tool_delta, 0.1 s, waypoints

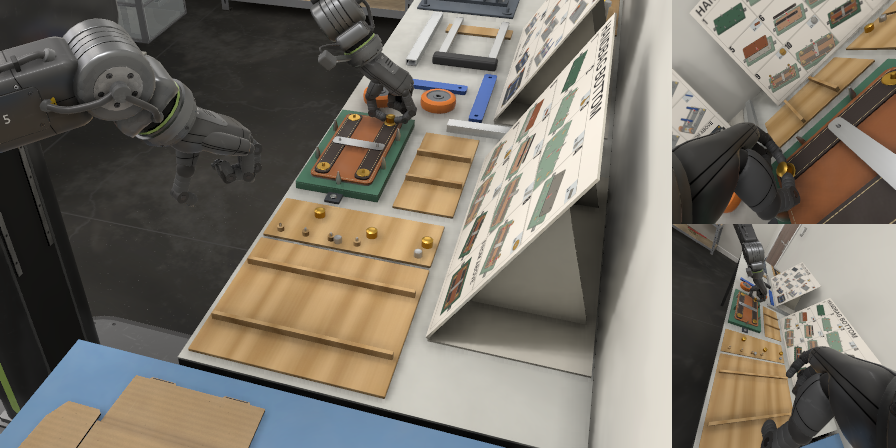R -132 457 659, 0 100 1, 81 -1 59, 39, tips 13 4 97, 13 74 98, 5 37 63, -8 34 55, -18 33 50. L 81 639 1114, 0 100 0, -94 0 33, 6, tips 14 -26 90, 15 -51 92, 6 -38 53, -9 -35 47, -18 -35 43. Base. Camera 663, -1 61 79, 100 2 0

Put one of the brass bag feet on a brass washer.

R500500500499500501501t500499500i501500499m500500500r500500500l500500500 L500500500500500499504t500503500i500497500m500500500r501501501l500500500 B500500500
